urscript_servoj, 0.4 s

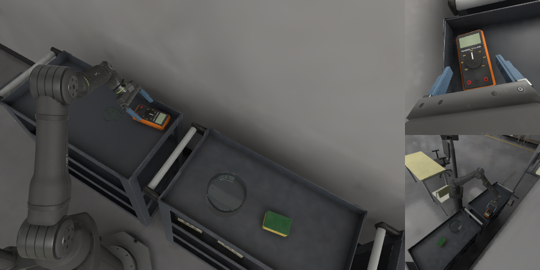R joints -72 58 69 -44 75 -51, 350 515 59, 57 -42 -70, -59 -81 0, 98. Camera 349 -269 1102, 18 49 -85, 97 -25 6
servoj([-1.2496, 1.0176, 1.2036, -0.7727, 1.3142, -0.8968])
rq_move(28)

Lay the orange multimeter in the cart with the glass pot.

servoj([-1.2189, 1.0515, 1.2224, -0.7937, 1.2650, -0.8707])
